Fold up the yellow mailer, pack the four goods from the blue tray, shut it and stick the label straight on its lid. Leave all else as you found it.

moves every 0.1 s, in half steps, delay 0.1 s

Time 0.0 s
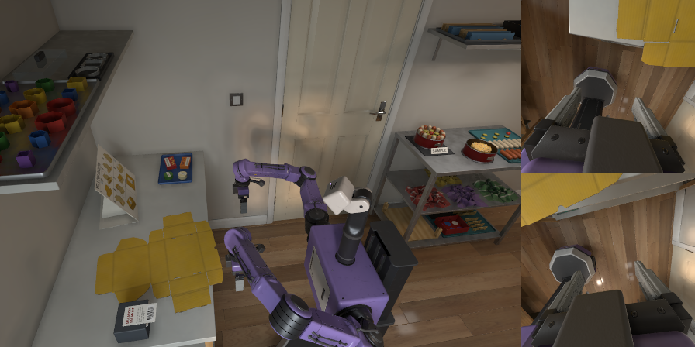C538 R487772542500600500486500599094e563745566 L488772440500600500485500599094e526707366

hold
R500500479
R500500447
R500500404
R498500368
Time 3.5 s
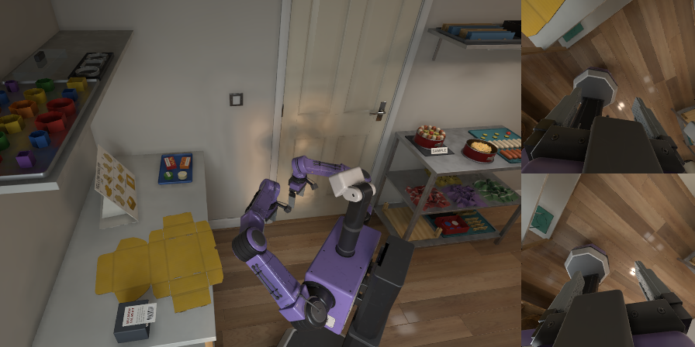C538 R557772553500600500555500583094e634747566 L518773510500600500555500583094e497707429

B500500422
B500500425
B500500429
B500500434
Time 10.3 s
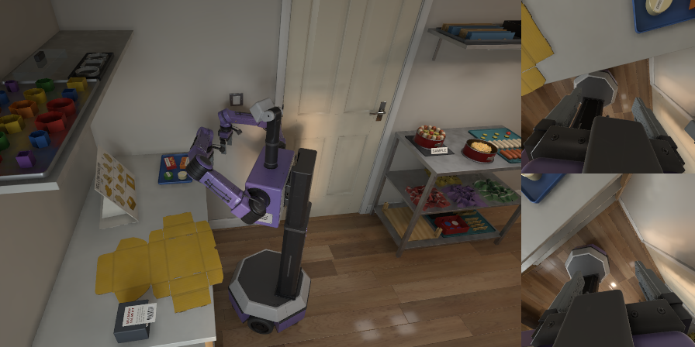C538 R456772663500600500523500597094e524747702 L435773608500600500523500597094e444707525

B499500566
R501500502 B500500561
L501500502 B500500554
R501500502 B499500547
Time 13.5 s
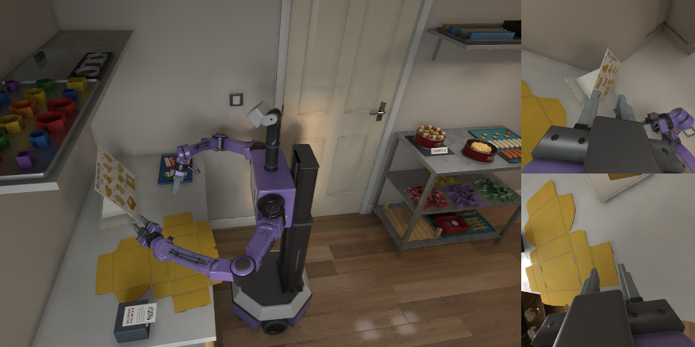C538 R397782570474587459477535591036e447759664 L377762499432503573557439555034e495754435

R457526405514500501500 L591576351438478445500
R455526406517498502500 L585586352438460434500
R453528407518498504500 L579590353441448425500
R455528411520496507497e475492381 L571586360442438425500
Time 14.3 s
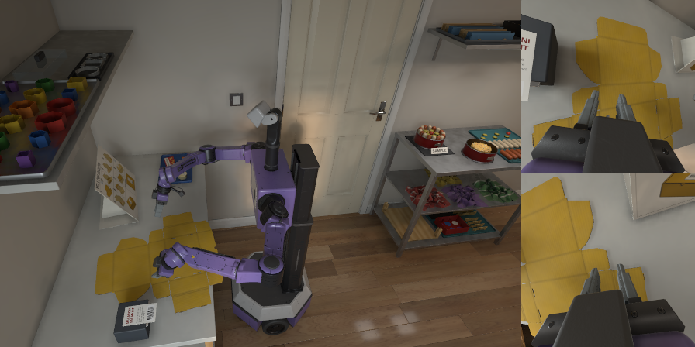C538 R382790540471592475472517595033e435757627 L404787453447583519490472595034e516745430

L522518461
L507504484491490489500
L503500496
R500500500
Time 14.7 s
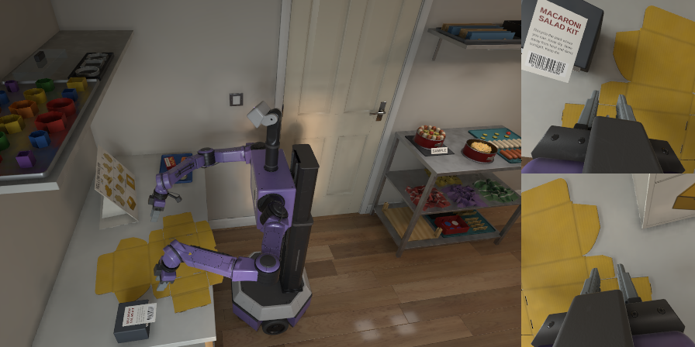C538 R379792535468592478469511594033e435756620 L409792444460592499470488595034e513744430

hold
R500504500 L500504500
R499524498 L500524500
R499550498 L499550498
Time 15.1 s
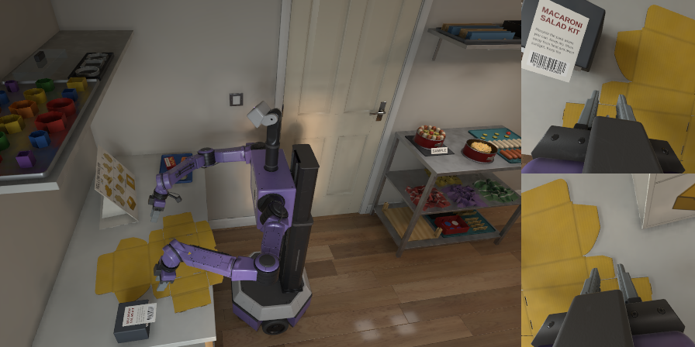C538 R379793535467592478469511594033e435756620 L409792444461592498469489594034e513744430

R500578496e505540497 L499578498
R499592494e507544496 L499592498
R501590493e508544493 L498588501
R502574495e506532494 L499574503
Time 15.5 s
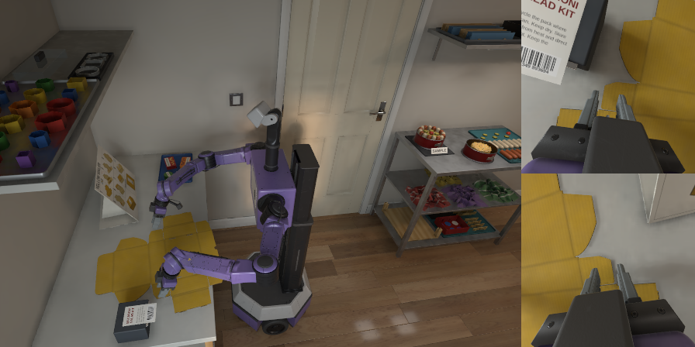C538 R379805534468592478469511595033e436761620 L409805444462592498469489594034e512745430

R503546496e505522497 L499546503
hold
R502518499
hold
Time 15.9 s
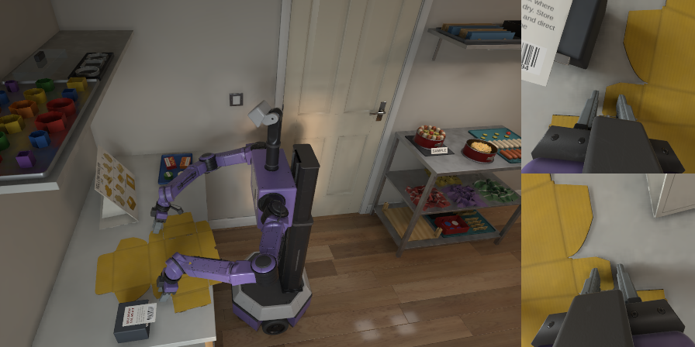C538 R379810534466591478469511594033e437765619 L409811444460592498469489595034e511746430

hold
R506512490500500496500 L498508513
R512508480 L496504523
R512506477 L496504525
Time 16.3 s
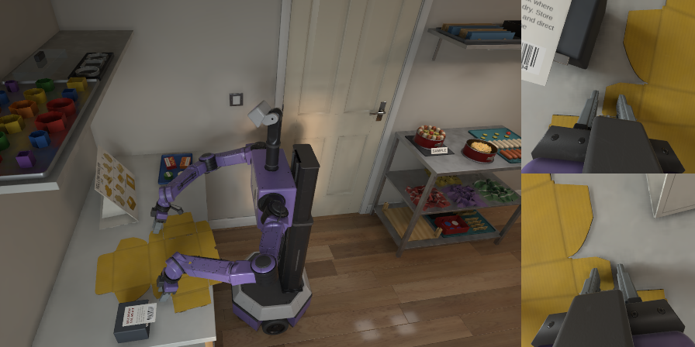C538 R379811534466592480469509595035e437765619 L408811445461592497469490595036e511746430

R512506475 L493502524
R502506483 L485502515
R490506490 L476502511
R472506495496502497500 L463502507503502501500
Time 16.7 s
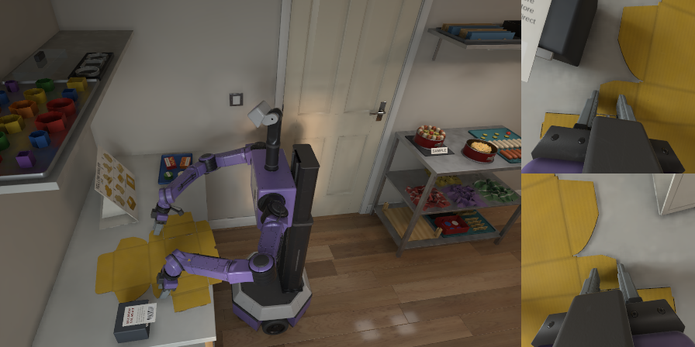C538 R380811532467592480469509595035e437764617 L408811448461592497469490595035e509746431

R460506497 L450502509
R458506503 L447502511
R464504501497502499500e503504485 L454502512e460498511
R477498499500500500500 L469494510500502500500
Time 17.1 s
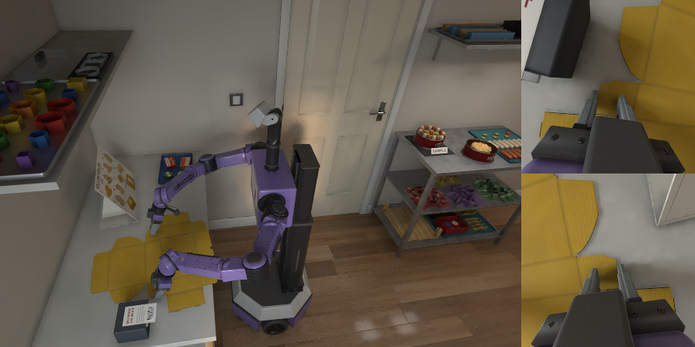C538 R375811532467592480470510595034e437763614 L401811448462592498469490595036e503744432

R488488495503500501500 L481484511496502500500
R497474490506500503500 L490472510492502498500
R504462486510500506500 L494460515487502498500
R508456482512500505500 L496456518486502496500
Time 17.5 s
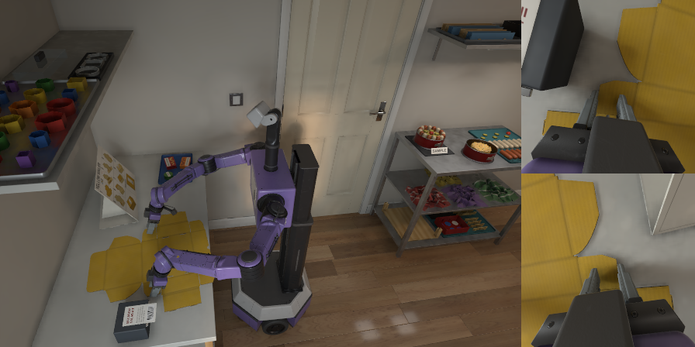C538 R372809533466593484471506596035e437762612 L398809449463593494470494595036e500743433

R510458476514498504500 L495458523486502496500
R510460472 L492462527492500498500
R509464475 L491464525
R500480500484500495500e495504528 L501480497516500505500
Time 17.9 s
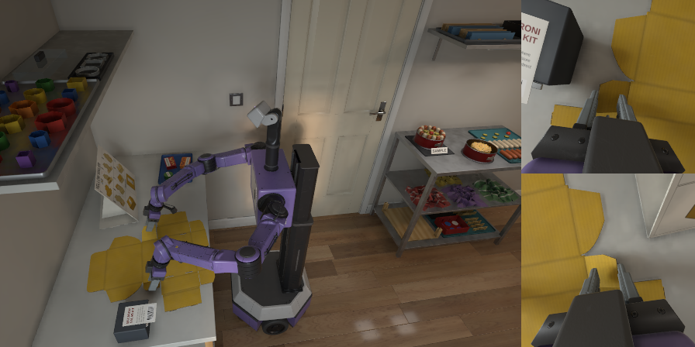C538 R373801530464593491471497596034e438756605 L397801452465593487470502595036e496739435

R491504530467500491500e488532577 L509502467533500509500
R487542542456500486500e493562602 L513542457544500514500
R489568534454500487500 L509568467545500516500
R499562507464500488500 L502562495535500513500
